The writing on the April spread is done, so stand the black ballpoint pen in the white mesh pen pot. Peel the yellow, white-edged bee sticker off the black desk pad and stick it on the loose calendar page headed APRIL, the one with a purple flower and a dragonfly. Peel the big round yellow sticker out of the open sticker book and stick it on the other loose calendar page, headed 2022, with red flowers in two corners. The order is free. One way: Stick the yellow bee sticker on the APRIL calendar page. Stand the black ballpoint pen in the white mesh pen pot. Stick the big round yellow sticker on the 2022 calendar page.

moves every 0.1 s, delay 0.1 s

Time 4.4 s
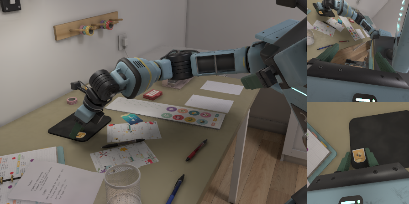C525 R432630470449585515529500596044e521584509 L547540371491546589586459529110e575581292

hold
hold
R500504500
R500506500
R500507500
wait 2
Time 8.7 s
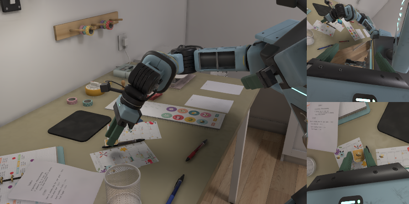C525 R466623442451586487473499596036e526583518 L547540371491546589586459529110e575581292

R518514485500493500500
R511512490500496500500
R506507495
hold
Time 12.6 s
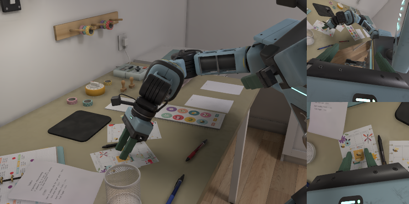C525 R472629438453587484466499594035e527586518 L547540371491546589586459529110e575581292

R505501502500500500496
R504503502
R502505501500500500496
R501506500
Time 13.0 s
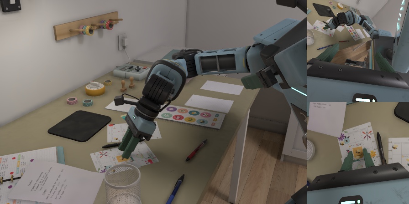C525 R474630438452586484466499594027e528587519 L547540371491546589586459529110e575581292

R500506500500500500496
R500505500
R500505500500500500496
R500500500
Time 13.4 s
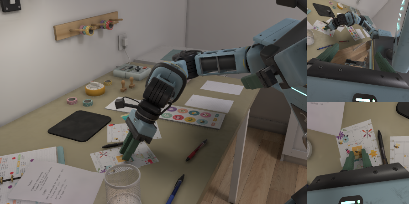C525 R474632439452586484466499594019e528587519 L547540371491546589586459529110e575581292

R500500500500500499496
hold
R500500500500500500496
hold
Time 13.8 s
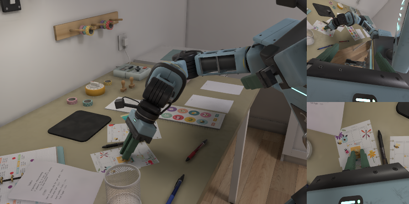C525 R474632439453587484466499594011e528587519 L547540371491546589586459529110e575581292

R500500500500500500497
hold
R500503500500500500503
R500505500500500499500
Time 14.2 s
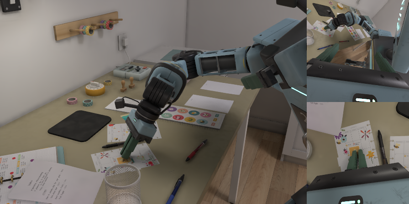C525 R474632439453586484466499594008e528587519 L547540371491546589586459529110e575581292

R500506500503500493500
R500507500505500486500
R500507499507500482500
R500507500507500482500
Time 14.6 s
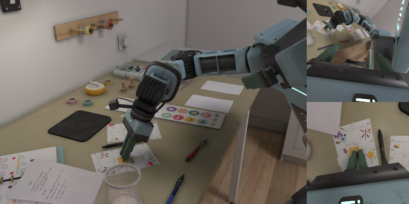C525 R474632439467594489466499594008e524586514 L547540371491546589587459529110e575581292

R500507500507500482500
R500507500507500482500
R500507500507499482500
R501507500506499483500
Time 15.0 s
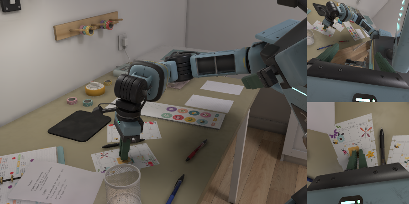C525 R474633439493600498466499594008e519585504 L547540371491546589587459529110e575581292

R501506500504500489500
hold
R501501500
R501496500500500501500
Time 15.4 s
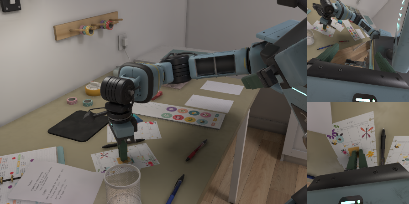C525 R474633438502600501466499594008e517585500 L547540371491546589587459529110e575581292

R500487500497500507500
R500481500495500512500
R500487500496500509500
R500496500
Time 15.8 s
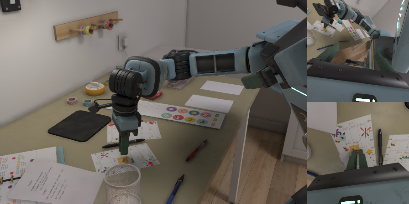C525 R474627438490599497466500594008e519583505 L547540371491546589587459529110e575581292

hold
R500500500500500500500
R500500501500500501526
R499499504499500503500
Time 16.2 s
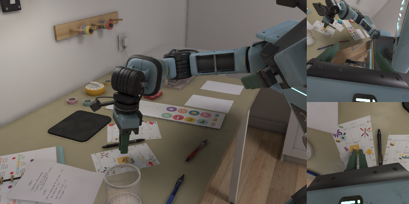C525 R474627439489599496466500594009e519583505 L547540371491546589586459529110e575581292

R499498509498500505500
R499497515497500509500
R498497520496501512500
R497498523495501513500
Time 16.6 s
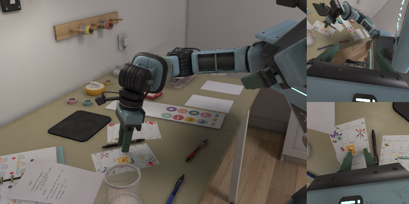C525 R473626445476597492467499594034e524583515 L547540370491546589586459529110e575581292

R497499523495501514500e522495534
R498499522496501514500
R498500520496501512500
R498501516496500509500
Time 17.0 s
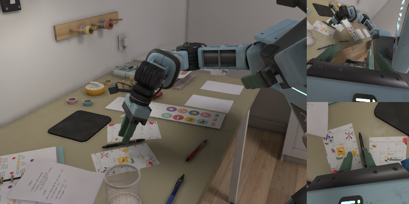C525 R473626453459590488468499595034e531582525 L547540371491546589586459529110e575581292

R499501511498500506500
R500500505499500503500
hold
hold
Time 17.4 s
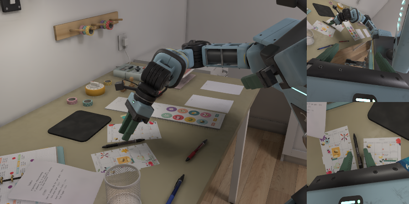C525 R472626457452586485468499595034e537581532 L547540371491546589586459529110e575581292

hold
R500501499500500500497
R500504500
R500506500500500499500
R500506500
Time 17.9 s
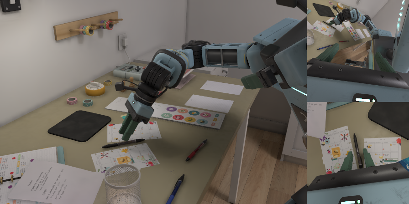C525 R472627457452586485468499595031e537581532 L547540371491546589586459529110e575581292

R500506500
R500506501
R500506500
R500506500
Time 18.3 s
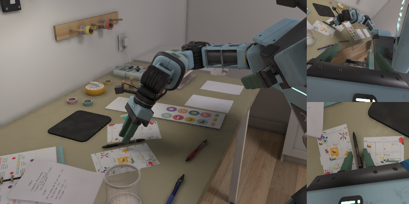C525 R472629457453587485468499595031e537582531 L547540371491546589586459529110e575581292

R500506500
R500505500
R500505500
R500506500
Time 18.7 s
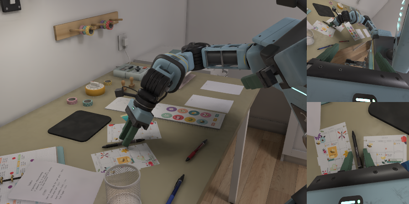C525 R472632457453587485468499595031e537583531 L547540371491546589586459529110e575581292

R500500500
hold
hold
hold
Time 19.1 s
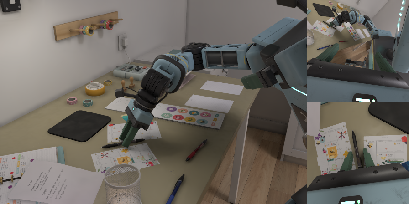C525 R472632457453587485468499595032e537583531 L547540371491546589586459529110e575581292

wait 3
R500499501500500500493
hold
R500499500500500500493
R500500499500500500493
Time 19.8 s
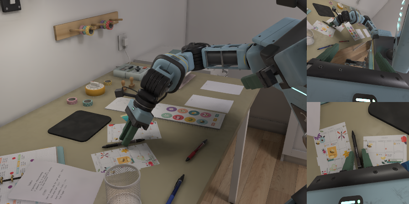C525 R472632457453587485468499595024e538583531 L547540371491546589586459529110e575581292

R500500499500500500493
R500500500500500500493
R500500500500500500495
R500500500500500500496
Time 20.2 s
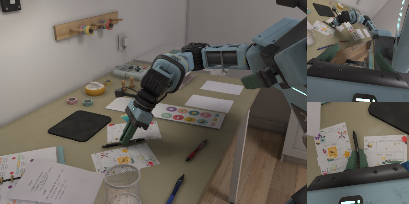C525 R472632457453587485468499595011e537583531 L547540371491546589586459529110e575581292

hold
R500500500500500500497
R500500500500500500497
R500500500500500500497
R500500500500500500497
R500500500500500500497
R500500500500500500497
R500500500500500500497
R500500500500500500497
R500500500500500500497
R500500500500500500497
R500500500500500500497
R500498500500500500497
R501490500500501500497
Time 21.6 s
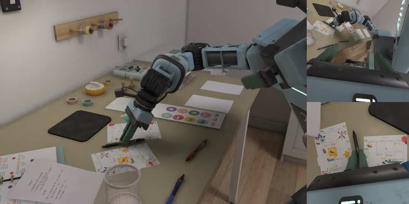C525 R472631457453587485468499595010e537583531 L547540371491546589586459529110e575581292

R501481498499502498497
R501472493498505494497
R502467488497509491497
R503468485496511489497
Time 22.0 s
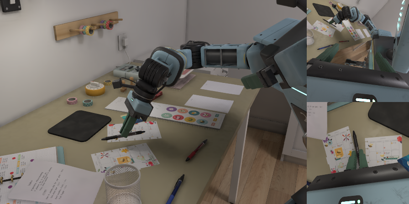C525 R473620454458590486476504597010e534581528 L547540371491546589586459529110e575581292

R503470484495512488497
R503471483495512488497
R503472483496512488497
R503474482496512488497e483488477
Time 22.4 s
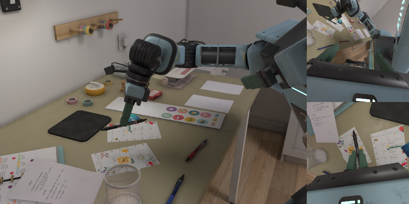C525 R474609448470594485493513599010e528579521 L547540371491546589586459529110e575581292

R504477480495512488497
R504480479495512488497
R504482478495512488497
R503484477495512488497
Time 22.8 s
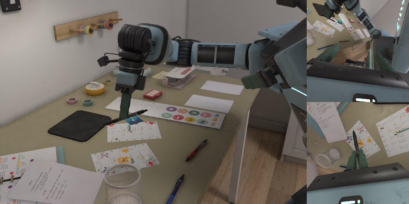C525 R476598438487597481517521596010e519574509 L547540371491546589586459529110e575581292

R503487476495512488497
R503490476496512488497
R503490475495512488497
R504492473495512488497
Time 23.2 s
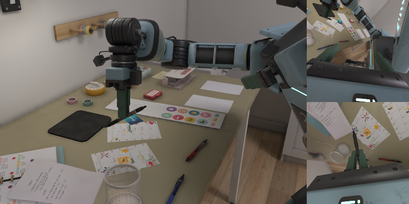C525 R477593427501597475539523589010e515572498 L547540371491546589586459529110e575581292

R504494473495512488500
R503495472495512488500
R503495473495512488500
R503494472495512488497
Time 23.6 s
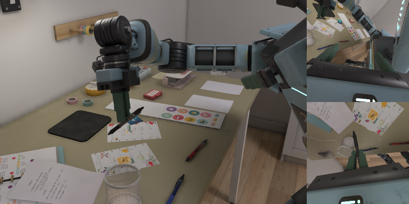C525 R478591416512594468556521580010e513572491 L547540371491546589586459529110e575581292

R503494472495512488500
R503494472495512488500
R503494472495512488500
R503494472495512488500
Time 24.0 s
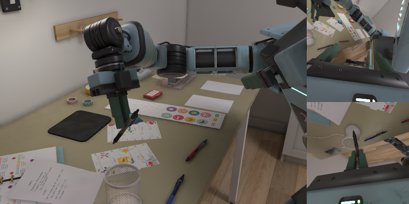C525 R479588402522587456575513565010e511572480 L547540371491546589586459529110e575581292

R502495472495512488500
R502495473496512489500
R502494476496511490500
R501495481496508492500
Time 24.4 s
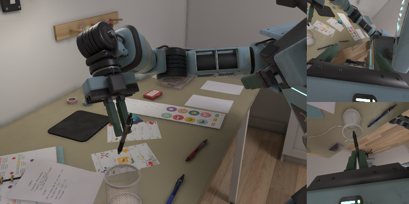C525 R480585391528580446587503550010e511573473 L547540370491546589586459529110e575581292

R501497487497506494500
R501499494
hold
hold
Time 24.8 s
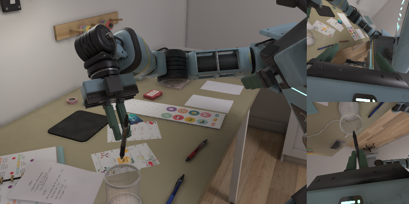C525 R480584387529577442589500545010e511574471 L547540371491546589586459529110e575581292

R499511498
R498522495
R499532495
R499537496
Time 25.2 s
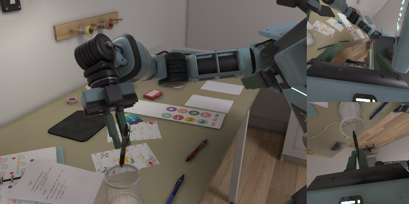C525 R480591386529576442589500545010e511576471 L547540371491546589586459529110e575581292

R499539499
R500537500
R500531500
R500523500
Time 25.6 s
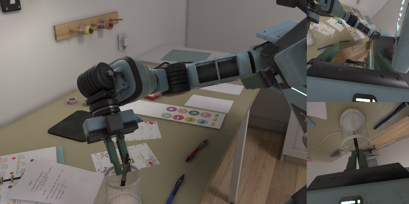C525 R480609385529577443589500545010e513586472 L547540371491546589586459529110e575581292

R500512500
hold
R500499500500500500497
R500500500500500500497
R500500500500500500497
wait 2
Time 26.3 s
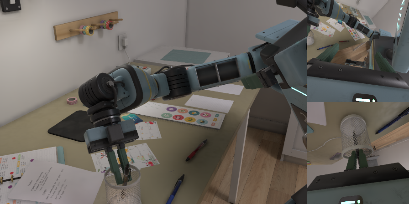C525 R480612385529577443589500545010e513588473 L547540371491546589586459529110e575581292

R500501500
R500503500500500500497
R500505500
R500506500
R500506500
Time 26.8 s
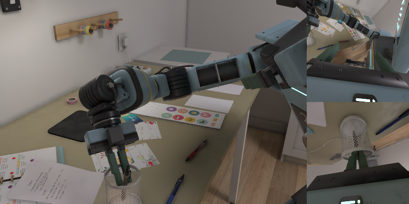C525 R480614385529577443589500545010e514588473 L547540371491546589586459529110e575581292

R500506500
R500506500
R500506500
R499504500500500500516
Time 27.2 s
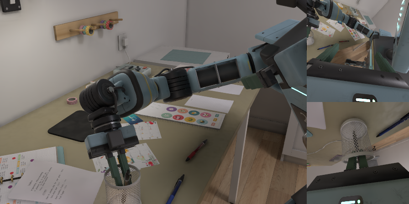C525 R480616385529576442589500545010e514590473 L547540371491546589586459529110e575581292

R499500501
R500499500
hold
hold
